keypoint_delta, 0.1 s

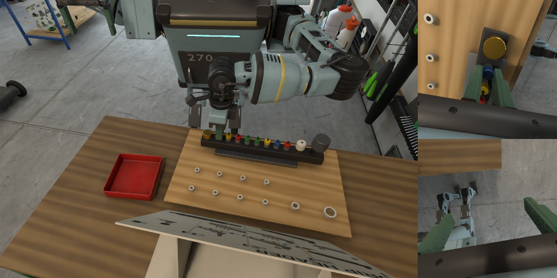R -344 305 714, 0 100 0, -100 0 7, 110. L 29 547 522, 0 100 0, 21 0 98, 17. Base. Camera 629, -1 74 67, 100 1 0

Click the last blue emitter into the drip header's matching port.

R500500500 L501498499502500522494500481 B500500500
